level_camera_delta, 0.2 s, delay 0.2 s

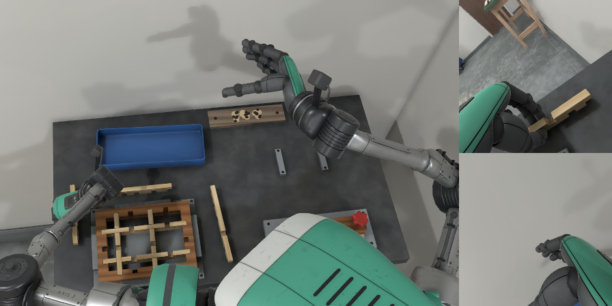R 71 851 659, -92 25 29, 31 7 95, 96, tips 15 -12 123, 21 106 124, 4 106 125, -13 107 122, -28 104 102. L -305 1436 619, 1 100 0, 99 -1 15, 11, tips 15 -33 125, 24 -59 126, 7 -59 126, -10 -40 66, -21 -40 59. Base. Camera 1459, 6 87 50, 100 -6 0

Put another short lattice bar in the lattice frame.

R500500500t500500500 L500489500500500500489t500490497i499505498m499504498r500500497l500500498 B500500500
